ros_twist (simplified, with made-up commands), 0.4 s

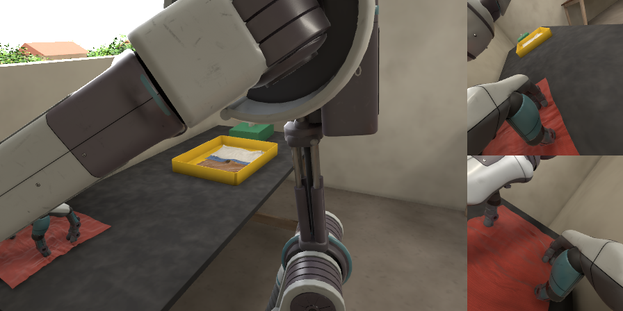R 827 -42 21, 0 1 -100, 22 97 1, 57, tips 21 16 153, 29 92 155, 6 96 155. L 640 -7 20, 0 -1 -100, 23 97 -1, 58, tips 21 -16 153, 30 -92 155, 6 -96 155. Base. Camera -83 597 565, 28 -90 -35, -96 -29 -3

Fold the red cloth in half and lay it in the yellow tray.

right_twist: {linear: {x: 0.000, y: 0.000, z: -0.002}, angular: {x: 0.00, y: 0.00, z: 0.00}}
right_gripper: {position: 0.036}
right_thumb: {thumb_x: 0.000, thumb_y: 0.007, thumb_z: 0.000}
right_index: {index_x: 0.000, index_y: -0.018, index_z: 0.000}
right_middle: {middle_x: 0.000, middle_y: -0.012, middle_z: 0.000}
left_twist: {linear: {x: 0.000, y: 0.000, z: 0.000}, angular: {x: 0.00, y: 0.00, z: 0.00}}
left_gripper: {position: 0.044}
left_thumb: {thumb_x: 0.000, thumb_y: -0.006, thumb_z: 0.000}
left_index: {index_x: 0.000, index_y: 0.014, index_z: 0.000}
left_middle: {middle_x: 0.000, middle_y: 0.012, middle_z: 0.000}
cmd_vel: {linear: {x: 0.000, y: 0.000}, angular: {z: 0.000}}
